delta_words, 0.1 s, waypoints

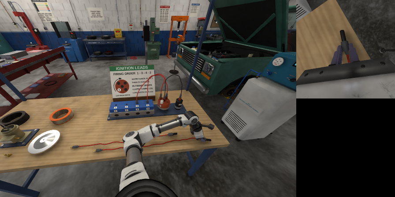R 375 636 367, 54 83 -11, -20 0 -98, 21. Base. Camera 654, 0 62 79, 100 0 0

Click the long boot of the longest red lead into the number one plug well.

R left 1 up 24 tipaway 0 close 20 B500500500
